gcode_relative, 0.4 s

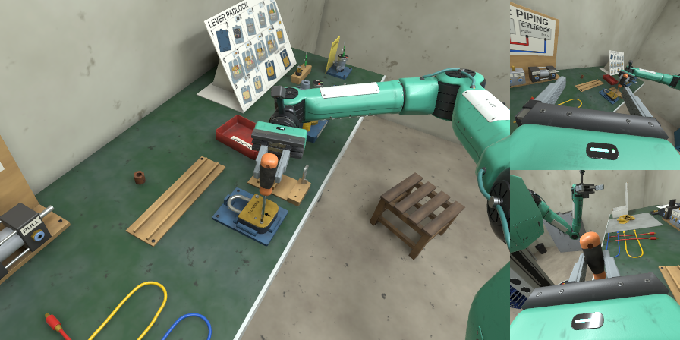R 454 -373 192, 5 99 -12, 100 -6 -5, 32. L 506 69 316, 42 -90 -7, -89 -43 15, 110. Base. Camera 410 115 675, 10 -71 -70, -98 -21 7

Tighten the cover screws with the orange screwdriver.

T1 G91 G1 X-0.4 Y1.3 Z-0.1 A0.3 B-0.3 C-11.7 S0.0
